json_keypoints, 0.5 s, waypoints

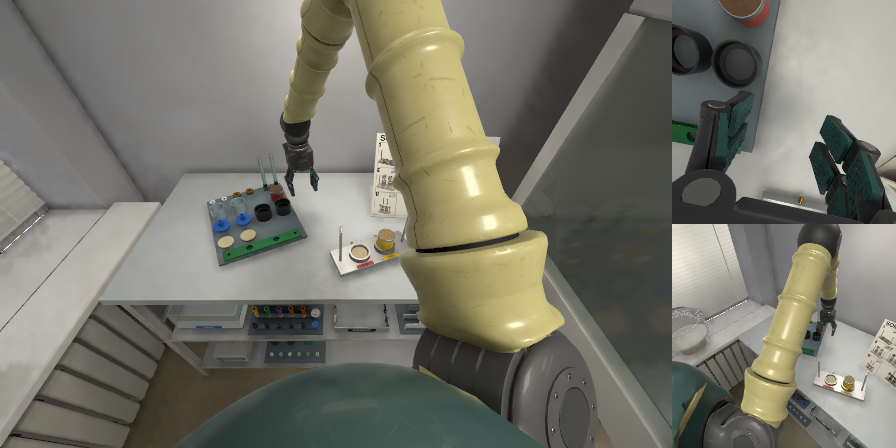R 770 -430 134, -1 0 -100, -30 -95 0, 69. Head -39 45. Camera 114 -52 706, 55 -44 -71, -63 -78 0
{"arm": {"points": [770.8, -430.3, 254.1, 783.6, -387.7, 134.1, 756.6, -472.2, 134.1]}, "head": [-0.677, 0.792]}

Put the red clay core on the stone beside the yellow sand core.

{"arm": {"points": [901.1, -388.2, 218.7, 915.0, -345.5, 98.9, 888.1, -430.0, 98.5]}, "head": [-0.675, 0.791]}
